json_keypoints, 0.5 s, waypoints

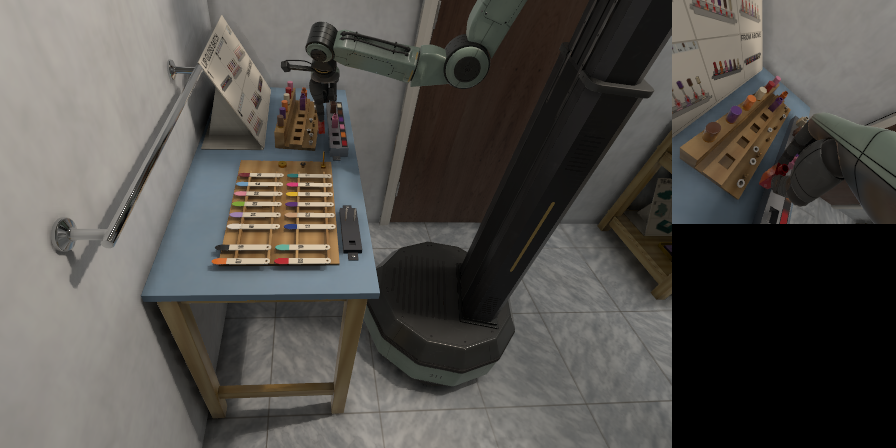R 532 -92 867, -10 7 -99, 17 -98 -8, 5, tips 20 39 148, 21 73 150, 8 53 77, -13 50 69. Base. Camera 328 937 1415, 9 -71 -69, -98 -18 6
{"arm": {"points": [544.2, -99.4, 986.5, 530.0, -79.4, 868.3, 534.1, -103.7, 866.3], "thumb": [19.7, 38.9, 148.3], "index": [21.5, 72.6, 150.1], "middle": [8.0, 52.8, 77.2], "ring": [-13.3, 49.8, 68.7]}, "base": [0.0, 0.0, 0.000]}

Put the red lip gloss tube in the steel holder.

{"arm": {"points": [500.6, -78.2, 978.0, 479.5, -56.4, 861.5, 483.1, -75.9, 858.9], "thumb": [20.5, 51.4, 144.4], "index": [23.2, 60.8, 146.6], "middle": [7.9, 53.3, 76.6], "ring": [-13.8, 51.3, 67.8]}, "base": [-0.2, 0.0, 0.000]}
